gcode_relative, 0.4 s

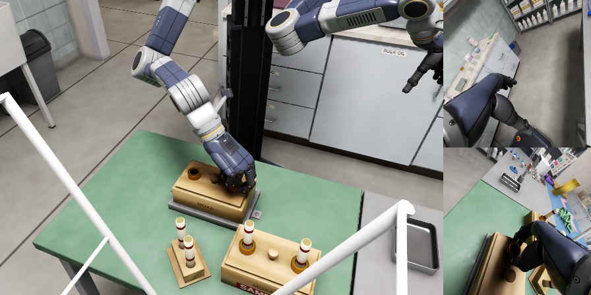R 558 -170 96, 0 0 -100, 68 73 0, 26, tips 14 25 124, 24 66 125, 7 66 125, -10 43 56, -22 41 51. L 448 316 255, 4 -2 -100, 20 -98 3, 96, tips 15 12 123, 21 -106 124, 4 -106 125, -13 -107 122, -28 -104 102. Base. Camera 1086 -282 682, -74 11 -66, 14 99 1

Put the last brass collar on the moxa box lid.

T1 G91 G1 X-0.1 Y0.1 Z0.8 A-0.1 B-0.1 C-41.2 S11.2
